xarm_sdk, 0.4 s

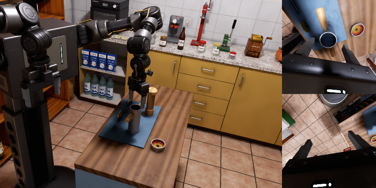R 346 -173 341, 0 0 -100, 0 100 0, 110. L 471 244 190, 0 0 -100, 96 -30 0, 84. Camera 1050 -616 825, -47 73 -49, 80 59 9
right.set_servo_cartesian([345.7, -172.8, 341.3, 179.9, 0.1, 180.0])
right.set_gripper_position(850)
left.set_servo_cartesian([470.6, 244.3, 190.3, 180.0, 0.0, 72.8])
left.set_gripper_position(651)

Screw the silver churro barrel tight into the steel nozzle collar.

right.set_servo_cartesian([345.7, -173.2, 341.3, 179.9, 0.1, 179.9])
left.set_servo_cartesian([469.9, 244.3, 178.4, 180.0, 0.0, 72.7])
